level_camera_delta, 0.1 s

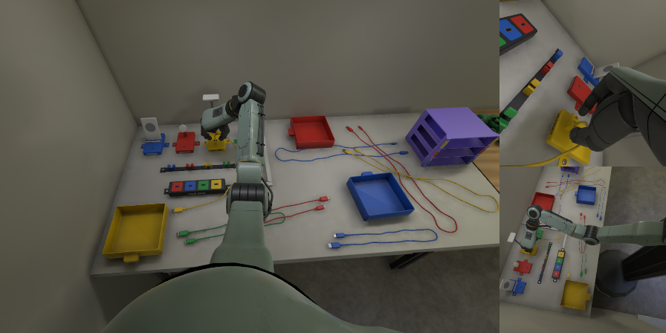R -136 648 662, -9 96 26, -100 -9 -1, 13, tips 20 34 149, 21 79 150, 7 53 92, -13 49 80. Base. Head -17 51. Camera 720, 0 78 62, 100 0 0

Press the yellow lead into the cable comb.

R506472489509491494499t500500500i499500500m500500498r500500500 B500500500 E501500
